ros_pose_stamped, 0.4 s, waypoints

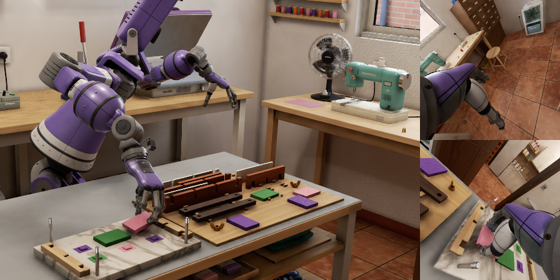R 207 -737 60, -11 -13 -99, 62 -78 4, 46, tips 15 12 124, 23 74 126, 6 72 125, -10 42 56. L 455 302 121, 0 0 -100, -100 0 0, 96, tips 15 12 123, 21 -106 124, 4 -106 125, -13 -107 122. Base. Camera 267 -2145 654, 6 96 -27, 100 -5 4
right_pose: {position: {x: 0.2072, y: -0.7373, z: 0.0598}, orientation: {x: 0.941, y: 0.328, z: -0.072, w: 0.044}}
right_gripper: {position: 0.0456}
right_thumb: {thumb_x: 0.0154, thumb_y: 0.0121, thumb_z: 0.1244}
right_index: {index_x: 0.0235, index_y: 0.0738, index_z: 0.1257}
right_middle: {middle_x: 0.0060, middle_y: 0.0716, middle_z: 0.1247}
right_ring: {ring_x: -0.0100, ring_y: 0.0421, ring_z: 0.0562}
left_pose: {position: {x: 0.4550, y: 0.3017, z: 0.1214}, orientation: {x: 0.708, y: -0.707, z: -0.001, w: 0.000}}
left_gripper: {position: 0.0960}
left_thumb: {thumb_x: 0.0150, thumb_y: 0.0120, thumb_z: 0.1231}
left_index: {index_x: 0.0211, index_y: -0.1056, index_z: 0.1242}
left_middle: {middle_x: 0.0040, middle_y: -0.1062, middle_z: 0.1253}
left_ring: {ring_x: -0.0126, ring_y: -0.1069, ring_z: 0.1215}
base: {forward: 0.0000, left: 0.0000, turn_left: 0.000}

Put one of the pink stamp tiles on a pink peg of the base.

right_pose: {position: {x: 0.2072, y: -0.7370, z: 0.0568}, orientation: {x: 0.941, y: 0.327, z: -0.073, w: 0.044}}
right_gripper: {position: 0.0307}
right_thumb: {thumb_x: 0.0158, thumb_y: 0.0274, thumb_z: 0.1232}
right_index: {index_x: 0.0235, index_y: 0.0638, index_z: 0.1237}
right_middle: {middle_x: 0.0059, middle_y: 0.0672, middle_z: 0.1236}
right_ring: {ring_x: -0.0100, ring_y: 0.0431, ring_z: 0.0552}
left_pose: {position: {x: 0.4553, y: 0.3017, z: 0.1212}, orientation: {x: 0.708, y: -0.707, z: -0.001, w: 0.000}}
base: {forward: -0.0002, left: 0.0000, turn_left: 0.000}
